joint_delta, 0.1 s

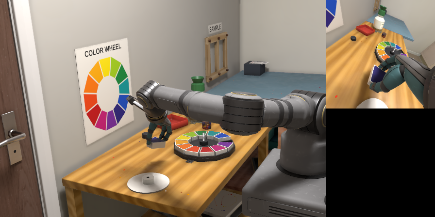R joints -76 78 -89 100 49 66 96, 512 45 99, 39 3 -92, -25 -96 -14, 43, tips 12 12 105, 18 67 105, 4 68 105. Torso joints 532. Base. Camera -119 1016 552, 50 -82 -29, -86 -51 -6

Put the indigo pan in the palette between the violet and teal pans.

R525510473563472576580485t502520497i500487498m500493499 B500500500
